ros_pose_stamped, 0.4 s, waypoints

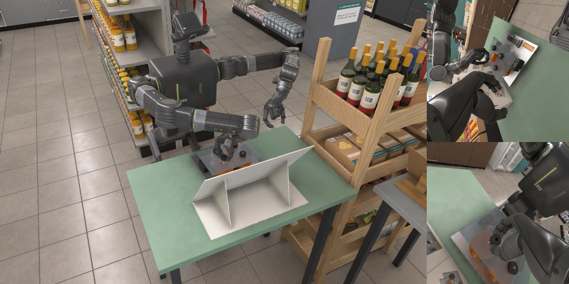R 448 -16 113, 0 0 -100, -94 -34 0, 22, tips 15 29 124, 23 67 125, 6 65 125, -10 43 56, -22 42 51. L 418 258 172, 48 4 -88, 7 99 9, 45, tips 15 -17 124, 24 -76 125, 6 -77 125, -10 -40 66, -21 -39 59. Base. Camera 1319 -508 992, -70 35 -63, 46 89 -1
right_pose: {position: {x: 0.4478, y: -0.0155, z: 0.1126}, orientation: {x: -0.819, y: 0.574, z: 0.001, w: 0.001}}
right_gripper: {position: 0.0220}
right_thumb: {thumb_x: 0.0150, thumb_y: 0.0287, thumb_z: 0.1242}
right_index: {index_x: 0.0234, index_y: 0.0666, index_z: 0.1248}
right_middle: {middle_x: 0.0064, middle_y: 0.0647, middle_z: 0.1249}
right_ring: {ring_x: -0.0100, ring_y: 0.0428, ring_z: 0.0558}
right_little: {little_x: -0.0218, little_y: 0.0420, little_z: 0.0505}
left_pose: {position: {x: 0.4182, y: 0.2579, z: 0.1722}, orientation: {x: 0.042, y: 0.967, z: 0.033, w: 0.247}}
left_gripper: {position: 0.0448}
left_thumb: {thumb_x: 0.0150, thumb_y: -0.0170, thumb_z: 0.1240}
left_index: {index_x: 0.0241, index_y: -0.0764, index_z: 0.1251}
left_middle: {middle_x: 0.0063, middle_y: -0.0772, middle_z: 0.1255}
left_ring: {ring_x: -0.0098, ring_y: -0.0403, ring_z: 0.0659}
left_little: {little_x: -0.0210, little_y: -0.0392, little_z: 0.0593}
base: {forward: 0.0000, left: 0.0000, turn_left: 0.000}

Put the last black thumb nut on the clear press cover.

right_pose: {position: {x: 0.4483, y: -0.0158, z: 0.1000}, orientation: {x: -0.765, y: 0.644, z: 0.001, w: -0.001}}
right_gripper: {position: 0.0061}
right_thumb: {thumb_x: 0.0150, thumb_y: 0.0457, thumb_z: 0.1192}
right_index: {index_x: 0.0224, index_y: 0.0596, index_z: 0.1229}
right_middle: {middle_x: 0.0054, middle_y: 0.0557, middle_z: 0.1209}
right_ring: {ring_x: -0.0101, ring_y: 0.0430, ring_z: 0.0557}
right_little: {little_x: -0.0211, little_y: 0.0412, little_z: 0.0511}
left_pose: {position: {x: 0.4183, y: 0.2580, z: 0.1721}, orientation: {x: 0.042, y: 0.967, z: 0.034, w: 0.247}}
left_thumb: {thumb_x: 0.0149, thumb_y: -0.0174, thumb_z: 0.1240}
left_index: {index_x: 0.0242, index_y: -0.0759, index_z: 0.1251}
left_middle: {middle_x: 0.0063, middle_y: -0.0772, middle_z: 0.1254}
left_ring: {ring_x: -0.0099, ring_y: -0.0401, ring_z: 0.0651}
left_little: {little_x: -0.0207, little_y: -0.0392, little_z: 0.0594}
